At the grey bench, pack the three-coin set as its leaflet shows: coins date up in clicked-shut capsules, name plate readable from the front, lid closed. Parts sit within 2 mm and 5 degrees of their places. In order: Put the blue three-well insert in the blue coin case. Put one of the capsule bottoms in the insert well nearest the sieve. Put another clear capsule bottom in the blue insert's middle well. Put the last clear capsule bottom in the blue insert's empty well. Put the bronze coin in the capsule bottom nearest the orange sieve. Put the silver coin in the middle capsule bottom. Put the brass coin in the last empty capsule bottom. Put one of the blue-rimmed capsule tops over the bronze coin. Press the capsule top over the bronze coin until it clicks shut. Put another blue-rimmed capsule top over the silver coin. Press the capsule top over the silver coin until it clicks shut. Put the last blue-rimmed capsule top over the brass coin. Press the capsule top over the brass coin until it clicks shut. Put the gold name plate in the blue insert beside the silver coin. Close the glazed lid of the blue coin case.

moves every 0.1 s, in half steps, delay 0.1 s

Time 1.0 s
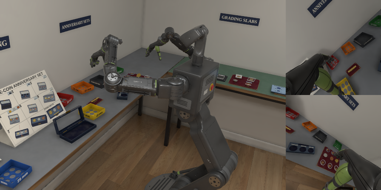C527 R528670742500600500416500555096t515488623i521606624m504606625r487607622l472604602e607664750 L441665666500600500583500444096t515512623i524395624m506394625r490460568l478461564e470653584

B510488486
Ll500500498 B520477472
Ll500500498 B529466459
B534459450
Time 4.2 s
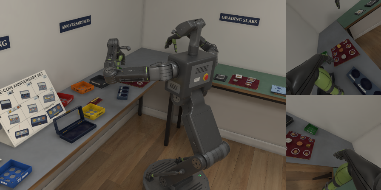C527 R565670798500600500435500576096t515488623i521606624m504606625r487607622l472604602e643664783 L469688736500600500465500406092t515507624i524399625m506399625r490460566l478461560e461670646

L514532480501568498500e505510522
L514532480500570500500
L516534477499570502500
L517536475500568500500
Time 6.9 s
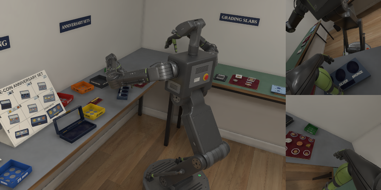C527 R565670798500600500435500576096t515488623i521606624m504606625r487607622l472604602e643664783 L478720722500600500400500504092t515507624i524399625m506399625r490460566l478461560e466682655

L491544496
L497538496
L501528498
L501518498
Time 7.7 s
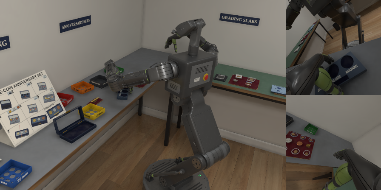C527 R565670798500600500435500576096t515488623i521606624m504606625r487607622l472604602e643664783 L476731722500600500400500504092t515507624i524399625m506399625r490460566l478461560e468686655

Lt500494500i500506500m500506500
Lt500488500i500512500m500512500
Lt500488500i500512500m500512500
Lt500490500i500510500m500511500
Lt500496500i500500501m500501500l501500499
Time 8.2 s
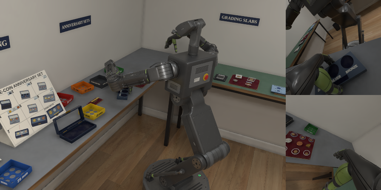C527 R565670798500600500435500576096t515488623i521606624m504606625r487607622l472604602e643664783 L476731722500600500400500504074t515498624i524409625m506409625r490460566l478461560e468686655

Lt500488501i499503501m500503500r500500497l501500497
Lt501479500i499507500m500506499
Li499509500m500508499r500500497
Lt501480499i499511500m500511499r500500497l501500497
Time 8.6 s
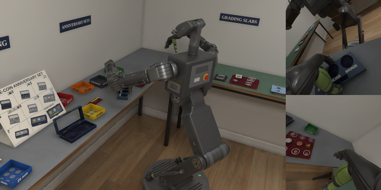C527 R565670798500600500435500576096t515488623i521606624m504606625r487607622l472604602e643664783 L476731722500600500400500504071t515496625i524409626m506409625r490460564l479461558e468686655

hold
Lr500500497
Li500511500r500499497l500500498
hold
Lt500480499r500499497l500500498
L501490498
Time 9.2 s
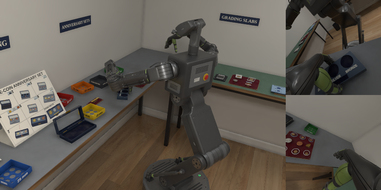C527 R565670798500600500435500576096t515488623i521606624m504606625r487607622l472604602e643664783 L476731722500600500400500504071t515496625i524410626m506410625r490460559l479461554e468686655

L501480498r500499498l500499498
L501458498
L500438496
L491416487500498500500t501480499r500499499l500499499e486462493
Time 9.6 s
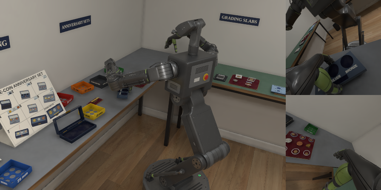C527 R565670798500600500435500576096t515488623i521606624m504606625r487607622l472604602e643664783 L476727722500600500400500504071t515496625i524410626m506410625r490459557l478460552e467685655

L481408475500492500500e477446478
L474430465500474500500e478456454
L470460461500456500500e484478432
L473478465500446500500e490490429
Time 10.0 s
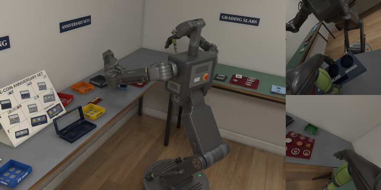C527 R565670798500600500435500576096t515488623i521606624m504606625r487607622l472604602e643664783 L473711718500600500400500496071t515496625i524410626m506410625r490458556l478459551e463676649

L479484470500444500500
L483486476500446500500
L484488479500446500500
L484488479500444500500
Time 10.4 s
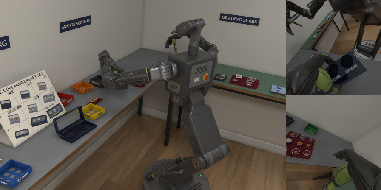C527 R564669798500600500435500576096t515488623i521606624m504606625r487607622l472604602e643664783 L468707711500600500410500457071t515496625i524410626m506410625r490458556l478459551e462674633

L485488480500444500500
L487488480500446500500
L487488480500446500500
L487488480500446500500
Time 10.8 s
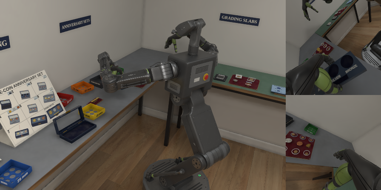C527 R565670798500600500435500576096t515488623i521606624m504606625r487607622l472604602e643664783 L464705707500600500435500424071t515496625i524410626m506410625r490458556l478459551e463671620

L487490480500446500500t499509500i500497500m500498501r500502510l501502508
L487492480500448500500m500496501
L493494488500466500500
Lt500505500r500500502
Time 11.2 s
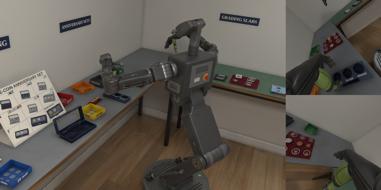C527 R565670798500600500435500576096t515488623i521606624m504606625r487607622l472604602e643664783 L461704703500600500469500405054t515486624i524417626m506417625r491460563l479461557e466667608

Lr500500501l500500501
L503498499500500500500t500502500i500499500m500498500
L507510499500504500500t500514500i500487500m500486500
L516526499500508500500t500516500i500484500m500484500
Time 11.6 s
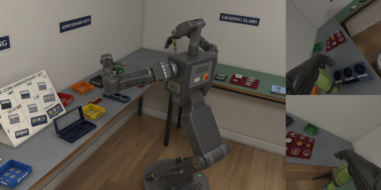C527 R564670798500600500435500576096t515488623i521606624m504606625r487607622l472604602e643664783 L461703703501600500475500403060t515491624i524415626m506416625r490460566l479461559e466666607

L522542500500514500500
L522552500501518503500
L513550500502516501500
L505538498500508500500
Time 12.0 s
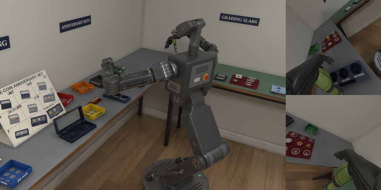C527 R565669798500600500435500576096t515488623i521606624m504606625r487607622l472604602e643664783 L464712703500600500466500406092t515507624i524399626m506400625r490460566l479461560e467669607

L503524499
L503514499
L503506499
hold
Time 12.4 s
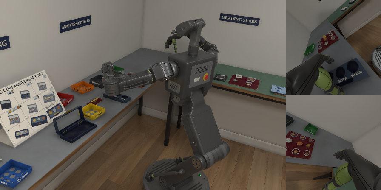C527 R564670798500600500435500576096t515488623i521606624m504606625r487607622l472604602e643664783 L465718703500600500463500407092t515507624i524399626m506400625r490460566l479461560e467671608

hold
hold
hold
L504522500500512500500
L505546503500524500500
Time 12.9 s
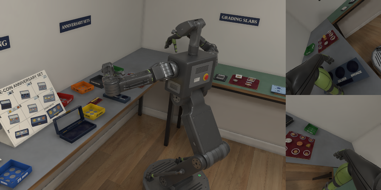C527 R565670798500600500435500576096t515488623i521606624m504606625r487607622l472604602e643664783 L465719703500600500462500407092t515507624i524399626m506400625r490460566l479461560e467671608

L505550503500518500500
L503540499
L502528496
L503518499
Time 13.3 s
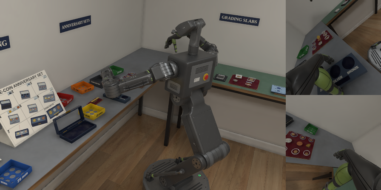C527 R564670798500600500435500576096t515488623i521606624m504606625r487607622l472604602e643664783 L466728704500600500453500412092t515507624i524399626m506400625r490460566l479461560e467675610

L503510499
hold
L500500500
Lt500494500i500505500m500506500
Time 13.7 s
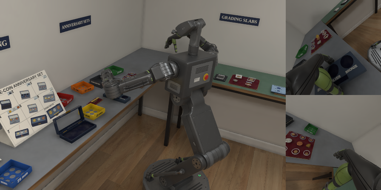C527 R565670798500600500435500576096t515488623i521606624m504606625r487607622l472604602e643664783 L466732703500600500453500412092t515507624i524399626m506400625r490460566l479461560e467676611

Lt500488500i500511500m500512500
Li500510500
Lt500490500i500510500m500510500
Lt500499500i500498500m500501500
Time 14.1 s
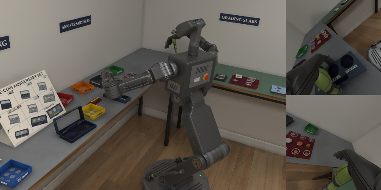C527 R565670798500600500435500576096t515488623i521606624m504606625r487607622l472604602e643664783 L466732704500600500453500412073t515498624i524410626m506410626r490460566l479461560e467676611

Lt500492500i500501500m500503499r500499499l500500499
Lt501483500i500504500m500506499r500500497l501500497
Lt501478500i499509500m500510499
Lt501480500r500500497
Lt500479499i499511500m500513499r500500497l501500497
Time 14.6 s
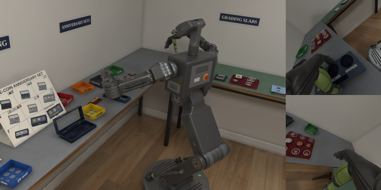C527 R564670798500600500435500576096t515488623i521606624m504606625r487607622l472604602e643664783 L466732704500600500453500412071t515495624i524409626m506409625r491460564l479461557e467676611

hold
Lr500500497
Lr499500497l500500498
L503496499
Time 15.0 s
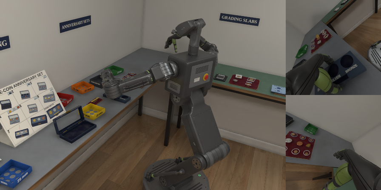C527 R565670798500600500435500576096t515488623i521606624m504606625r487607622l472604602e643664783 L466732704500600500453500412071t515496625i523410626m506410625r491460560l480461554e467676611

L503488499r500499497l500499498
L501478498
L501458498
L501438498r499499499l500499499
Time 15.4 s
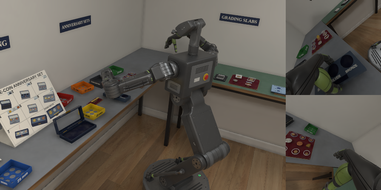C527 R564670798500600500435500576096t515488623i521606624m504606625r487607622l472604602e643664783 L466729703500600500453500412071t515496625i523410626m506410625r491459558l479460552e467676610

L494418490500494500500
L483410481500484500500
L474426467500474500500r500499499l500499499
L466448459500468500500
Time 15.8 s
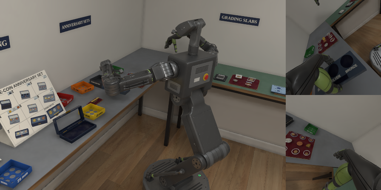C527 R565670798500600500435500576096t515488623i521606624m504606625r487607622l472604602e643664783 L463712701500600500460500408071t515496625i523410626m506410625r490459557l479459551e467670608

L465462458500466500500
L465470458500464500500
L465472458498464499500
L465470458500464500500
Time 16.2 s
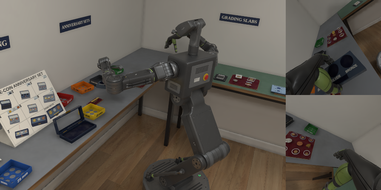C527 R564669798500600500435500576096t515488623i521606624m504606625r487607622l472604602e643664783 L455705692500600500485500401071t515496625i523410626m506410625r490458556l478459551e470662598

L462466455499466502500
L459464451499468502500
L463468458500478500500
L473476469500490500500
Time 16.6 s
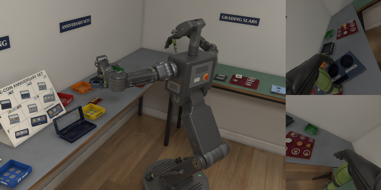C527 R564669798500600500435500576096t515488623i521606624m504606625r487607622l472604602e643664783 L446699682500600500509500400071t515496625i523410626m506410625r490458556l478459551e475655590

L487486485
L498494495
hold
hold
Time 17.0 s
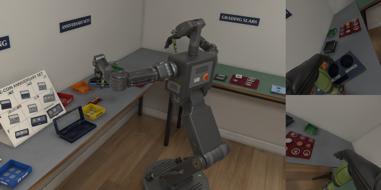C527 R564670798500600500435500576096t515488623i521606624m504606625r487607622l472604602e643664783 L444697679500600500511500401071t515496625i523410626m506410625r490458556l478459551e477653588

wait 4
L504496500
hold
hold
hold
B499503505
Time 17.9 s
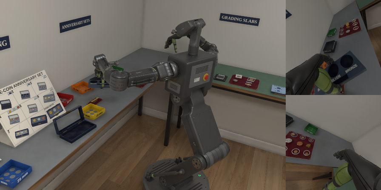C527 R564669798500600500435500576096t515488623i521606624m504606625r487607622l472604602e643664783 L444697679500600500511500401071t515496625i523410626m506410625r490458556l478459551e477652588

B496513518
B492525536
B488536551
L492502485 B485543560
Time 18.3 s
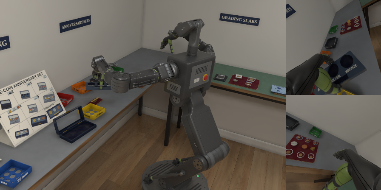C527 R552670791500600499430500572096t515488623i521606624m504606625r487607622l472604602e634664782 L440696664500600499518499402071t515496625i523410626m506410625r490458556l478459551e478652577

B484545562
B486540557
B489531546
B494519529
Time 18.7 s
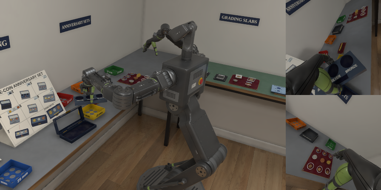C527 R519669763501600501419500558096t515488623i521606624m504606625r487607622l472604602e603664771 L432697618501600500535500406071t515496625i523410626m506410625r490458556l478459551e486652542

hold
hold
hold
hold
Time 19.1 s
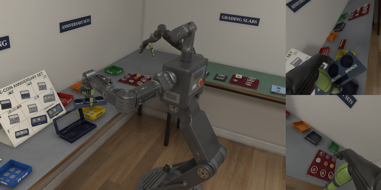C527 R516670761500600500417500556096t515488623i521606624m504606625r487607622l472604602e596665768 L433696613500600500538500408071t515496625i523410626m506410625r490458556l478459551e489653534

hold
hold
hold
hold
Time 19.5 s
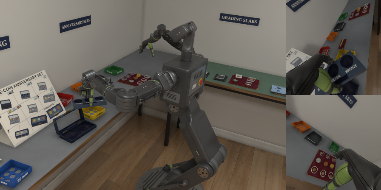C527 R515669759500600500417500555096t515488623i521606624m504606625r487607622l472604602e595664768 L432697612500600500538500408071t515496625i523410626m506410625r490458556l478459551e489652534

hold
L498506486500490500500
L496514467499480502500
L496516462499472502500
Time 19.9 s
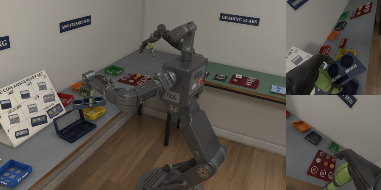C527 R515670760500600500417500555096t515488623i521606624m504606625r487607622l472604602e595664768 L432698610500600500543500410071t515496625i523410626m506410625r490458556l478459551e490652533

L496514467500468500500
L495512473500466500500
L496512476497466501500
L495510478497466501500
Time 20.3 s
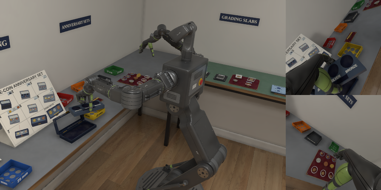C527 R515669760500600500417500555096t515488623i521606624m504606625r487607622l472604602e595664768 L430702604500600499563499422071t515496625i523410626m506410625r490458556l478459551e496646530

L496512476497464501500
L495514469499464502500
L493520459500466500500
L489532439500478500500
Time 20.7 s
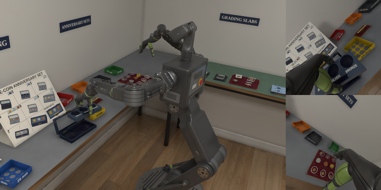C527 R515670760500600500417500555096t515488623i521606624m504606625r487607622l472604602e595664768 L429706597500600498581499441071t515496625i523410626m506410625r490458556l478459551e498643529

L482544422
L474552425497498501500
R503498499 L471554441
L473548474500500500500
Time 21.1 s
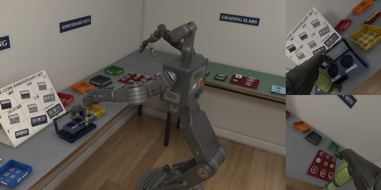C527 R515669760500600500417500555096t515488623i521606624m504606625r487607622l472604602e595664768 L424716583501600498585498447071t515496625i523410626m506410625r490458556l478459551e501640528

L478536500
L486520511
L491508509
hold
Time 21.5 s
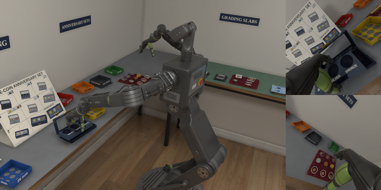C527 R515669760500600500417500555096t515488623i521606624m504606625r487607622l472604602e595664768 L419723582501600498585498447071t515496625i523410626m506410625r490458556l478459551e497645530

L502498501
hold
hold
hold
L507496521
